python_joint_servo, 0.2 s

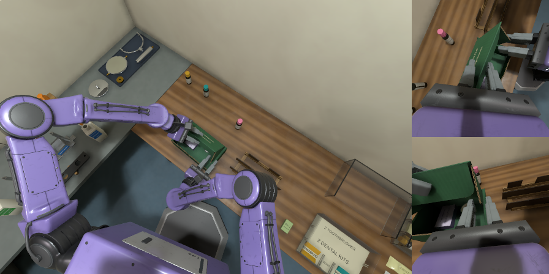R joints 92 -16 43 103 -9 133 104, 428 2 105, 90 -27 -33, -29 -96 -1, 26. L joints 124 32 29 109 0 -23 83, 491 86 163, 11 -62 -77, -97 9 -21, 27. Torso joints 817. Base. Camera 274 -57 958, 28 13 -95, 36 -93 -3
right.servo_j([1.601, -0.278, 0.758, 1.804, -0.164, 2.327, 1.814])
right.gripper.move(0.026)
left.servo_j([2.165, 0.566, 0.500, 1.894, -0.005, -0.408, 1.442])
left.gripper.move(0.027)
torso.move(0.817)
base.move(0.000, 0.000, 0.000)

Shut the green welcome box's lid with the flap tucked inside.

right.servo_j([1.652, -0.324, 0.808, 1.907, -0.128, 2.421, 1.803])
left.servo_j([2.128, 0.570, 0.508, 1.876, -0.031, -0.415, 1.447])
left.gripper.move(0.026)
torso.move(0.816)
